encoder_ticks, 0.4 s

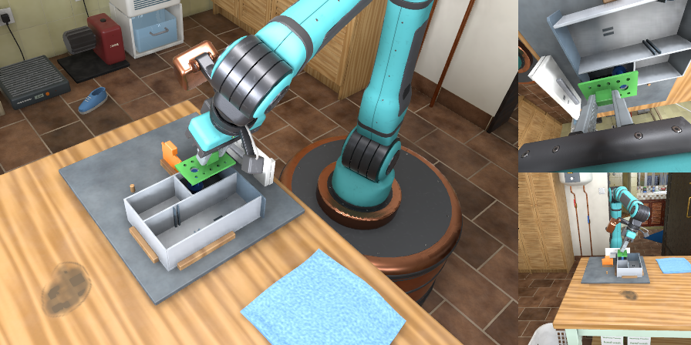R joints -21 1 97 -24 88 106, 643 127 112, 5 -42 -91, 99 12 -1, 25. Camera 920 652 659, -42 -58 -70, -84 53 6
1808,2065,3152,1775,3051,3255,25

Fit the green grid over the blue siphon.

1809,2067,3177,1775,3026,3265,0
